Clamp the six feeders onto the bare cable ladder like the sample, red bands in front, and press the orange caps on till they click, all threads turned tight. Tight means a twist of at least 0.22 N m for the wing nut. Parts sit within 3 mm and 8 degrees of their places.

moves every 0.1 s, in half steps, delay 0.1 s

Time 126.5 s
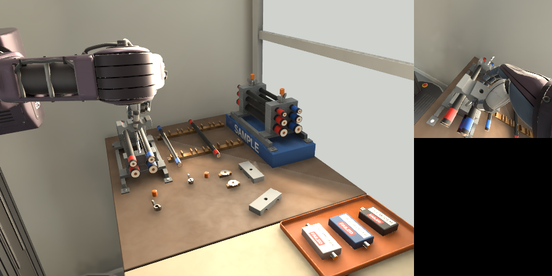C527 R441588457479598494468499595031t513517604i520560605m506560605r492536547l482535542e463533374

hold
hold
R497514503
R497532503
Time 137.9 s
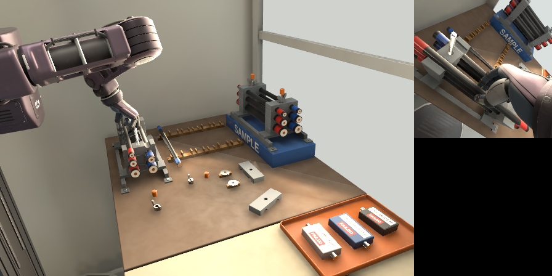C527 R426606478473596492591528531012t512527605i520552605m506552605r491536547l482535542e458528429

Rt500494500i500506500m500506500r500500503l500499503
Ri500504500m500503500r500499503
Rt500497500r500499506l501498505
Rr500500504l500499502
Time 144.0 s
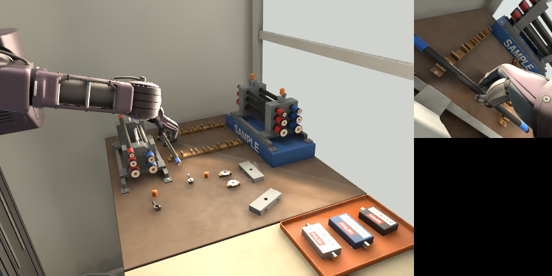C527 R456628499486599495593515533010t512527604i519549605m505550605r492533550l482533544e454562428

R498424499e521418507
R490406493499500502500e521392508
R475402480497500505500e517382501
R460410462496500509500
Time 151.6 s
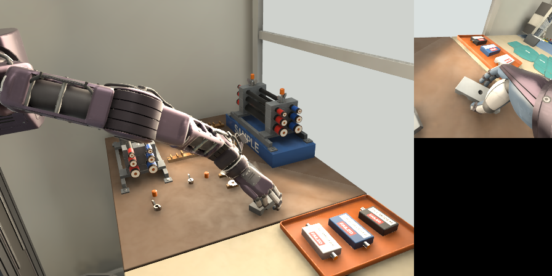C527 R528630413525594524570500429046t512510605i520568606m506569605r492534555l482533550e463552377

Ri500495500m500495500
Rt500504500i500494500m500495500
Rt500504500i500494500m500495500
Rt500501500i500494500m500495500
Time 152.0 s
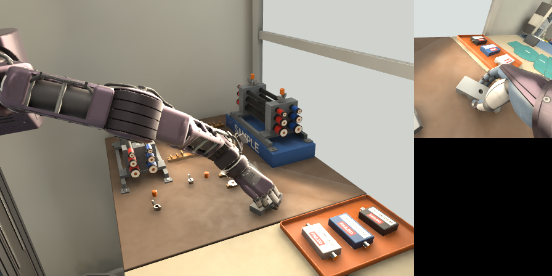C527 R528630413525594524570500429034t512515605i520562606m506562605r492534555l482533550e463552377

Rt500503499i500497499m500499500
Rt501511498i499495499m499497499r500500499l501500498
Rt502519496i499493498m499495498r500500497
Rt502520496i499491498m499493498
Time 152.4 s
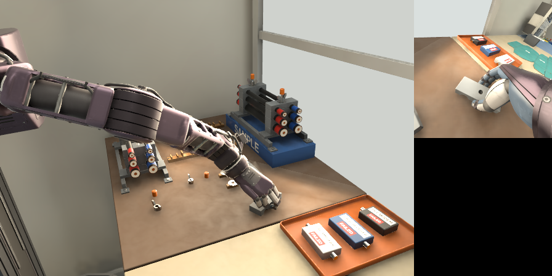C527 R528630413525594524570500429033t512515604i520560606m506561605r492534555l482533550e463552377

Ri499490498m500492498l500500498
Ri499489497r500500498l500500498
Rt502519495r500500498
Rr500500498l500500498
hold
Rr500500498l500501498
R497488503
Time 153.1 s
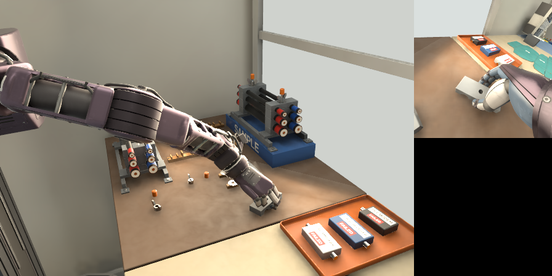C527 R528630413525594524570500429031t512517604i520560605m506561605r492533550l482533546e463552377

R495470504500498500500
R489444505500492500500r499501499l500501498e499458473
R476420511500480500500e497442459
R465414516500470500500
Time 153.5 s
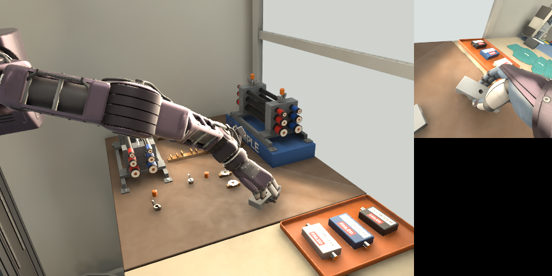C527 R527623413524594525573500431031t512517604i520560605m506561605r492534548l482535544e463548375

R456426521500464500500
R452444522500460500500r500501499
R452458522500458500500
R453464524500458500500
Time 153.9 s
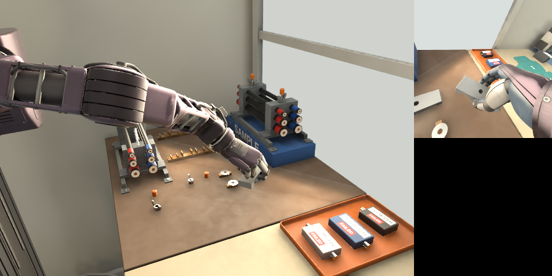C527 R520611417518594530585500448031t512517604i520560605m506561605r491534548l482535543e460539365

R453468524500458500500e482474468
R451468525500456500500
R452468522501458502500
R452470522501458502500
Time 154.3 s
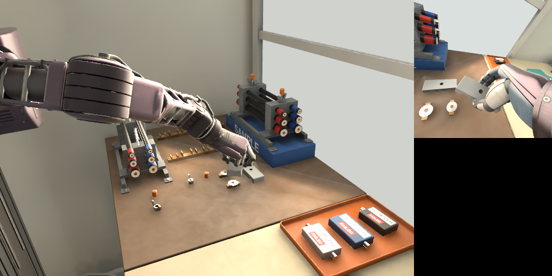C527 R510604422508594534598499478031t512517604i520560605m506561605r492535547l482535543e457534358

R453472524500458500500
R453474524500458500500e482496472
R453472526500458500500
R453474524500458500500
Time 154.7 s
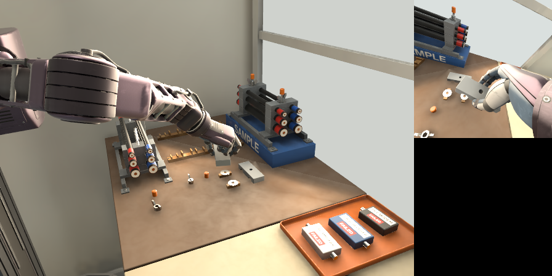C527 R500599426498594534600500506031t512517604i520560605m506561605r492535547l482535543e453531353

R453476524500460500500
R453478524500460500500e490492488
R453478526501458502500e493494492
R453480526501458502500
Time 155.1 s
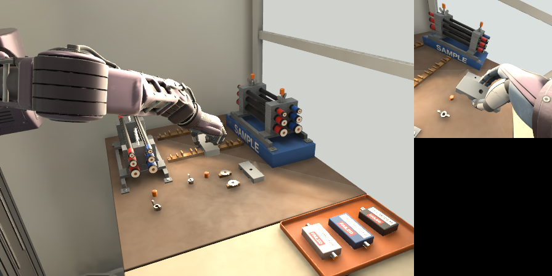C527 R491594430489594533594500533031t512517604i520560605m506561605r492535547l482535543e451529350

R453480524500458500500e494492493
R451482525500458500500e498494501
R451482525500458500500e498490501
R451482527500456500500
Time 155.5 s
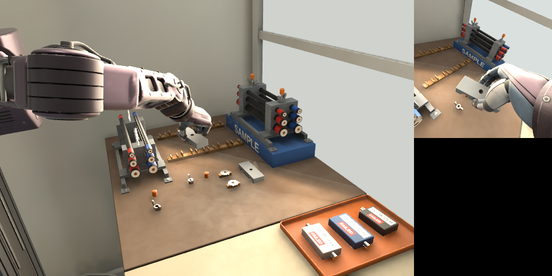C527 R482590435480594528581500558031t512517604i520560605m506561605r492535547l482535543e450528349

R451484527500456500500
R451484527500458500500m499491497r500501500
R451486527500458500500
R451488527500458500500
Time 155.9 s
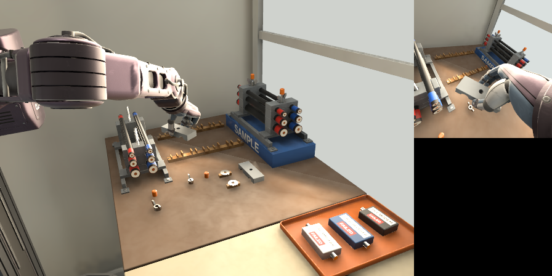C527 R474588439474594523565500576031t512517604i520560605m506561605r492535547l482535543e451525351

R451488527500458500500
R450488527500458500500
R450490527500458500500
R451492527500458500500
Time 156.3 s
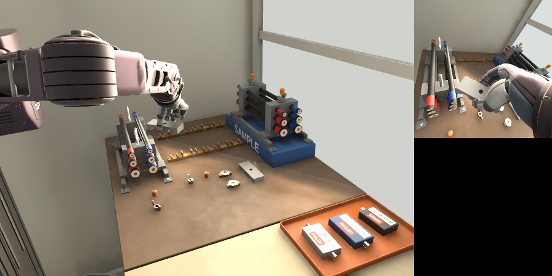C527 R463585444468594513538500593031t512517604i520560605m505560605r492536547l482535543e454526354

R451492527500458500500
R451492527500458500500e518500534
R451492527500458500500e519500538
R451492527500458500500
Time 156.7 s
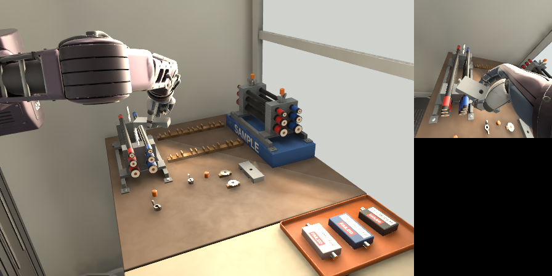C527 R454584448466594504510500599031t512517604i520560605m505560605r492536547l482535543e457527359

R449492525500458500500
R449498525498458501500
R451502525498460501500t501519496i499490498
R461514522500466500500
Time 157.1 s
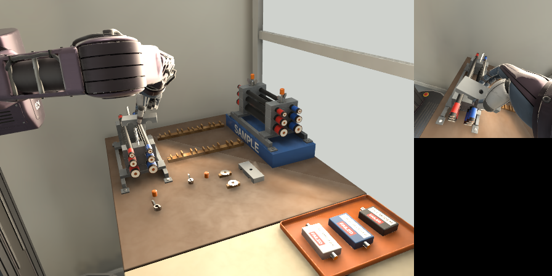C527 R445583453466594493482500598031t512517604i520560605m505560605r492536547l482535543e461528368

R471526517500476500500
R484528509500488500500
hold
R498504501
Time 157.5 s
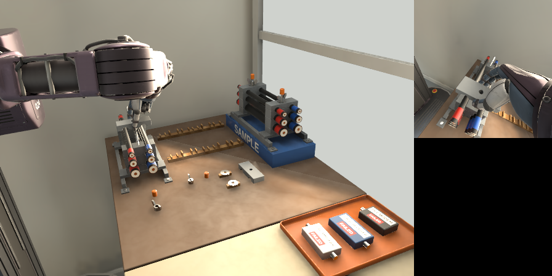C527 R440587455467594489468501595031t512517605i520560605m505561605r492536547l482535543e463531375

R498500501
R498500501500500500500
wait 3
R499502504
R500504506499500498500
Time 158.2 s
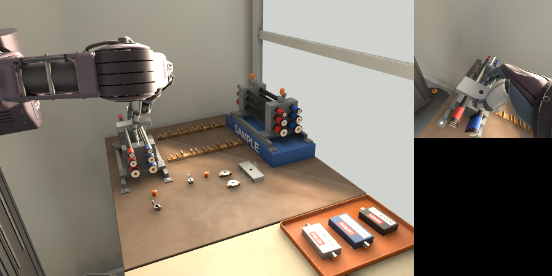C527 R440588455467594489468500595031t512517605i520560605m505561605r492536547l482535543e463532374

R499508504
R499508502
R498508501
R498508501
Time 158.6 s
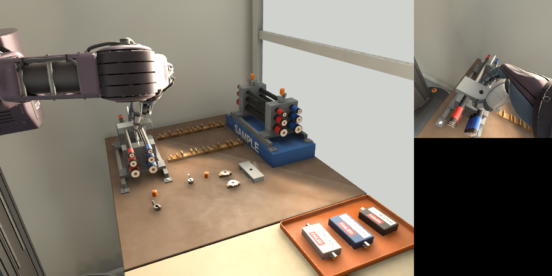C527 R441589456468594488468501595031t512517605i520560605m505561605r492536547l482535543e464532375

hold
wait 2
R498500501
R498498501
R499498502
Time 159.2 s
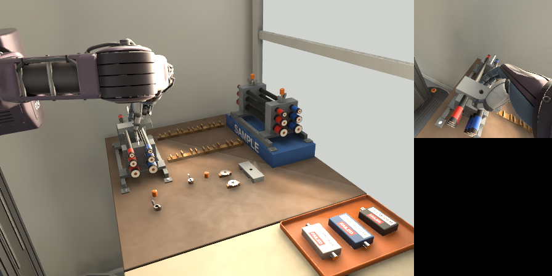C527 R441589456468594489468500595031t512517605i520560605m505560605r492536547l482535543e464533375

hold
R496498501
R496498501
hold
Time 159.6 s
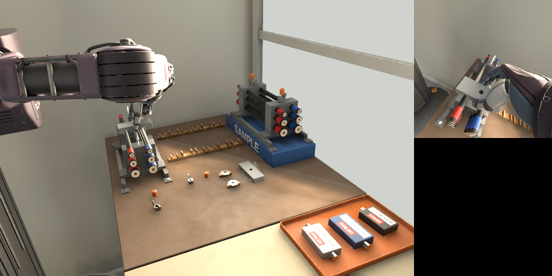C527 R441589456468594489468501595031t512517605i520560605m505560605r492536547l482535543e464533375

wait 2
R497502503499500502500
R497506503e501498504
R499508502
R498506501
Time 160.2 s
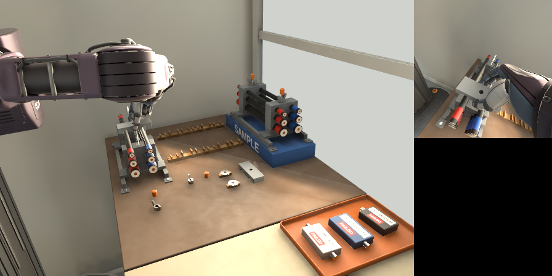C527 R440589456467594488468501595031t512517605i520560605m505560605r492536547l482535543e464533376

hold
hold
hold
R498500501
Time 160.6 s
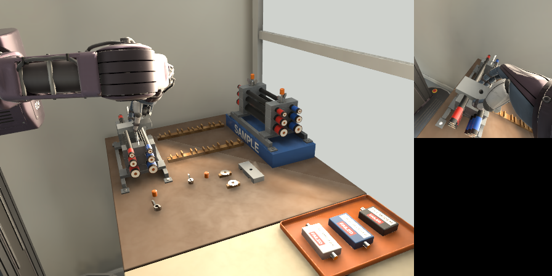C527 R440589456467594488468501595031t512517605i520560605m505560605r492536547l482535543e464532376

R498498501
R498498501
hold
hold
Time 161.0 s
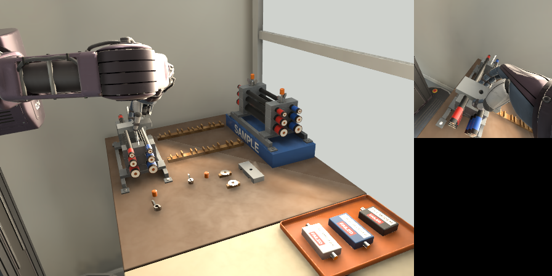C527 R440589456467594488468501595031t512517605i520560605m505560605r492536547l482535543e464532376

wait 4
R499498502500498500500
hold
R499498502
hold
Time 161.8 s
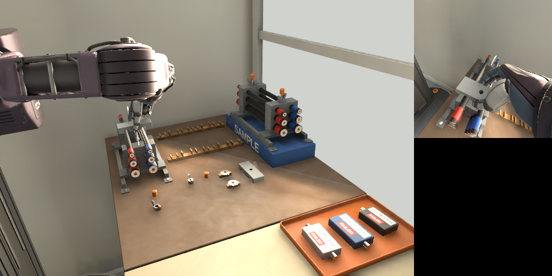C527 R441589456467594488467501594031t512517605i520560605m505560605r492536547l482535543e464532376

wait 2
R498502501
R498506501
R498508501
R499508502
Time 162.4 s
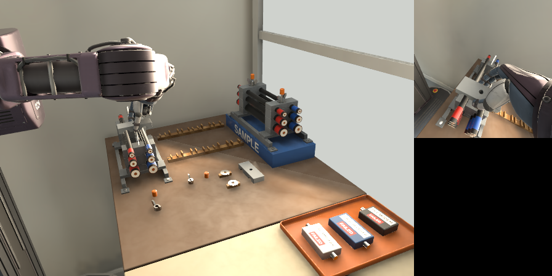C527 R441589456467594488467501594031t512517605i520560605m505560605r492536547l482535543e464532376

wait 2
R498504501t501519495i498490498m501492498
R498502501
R501502502
R498500501
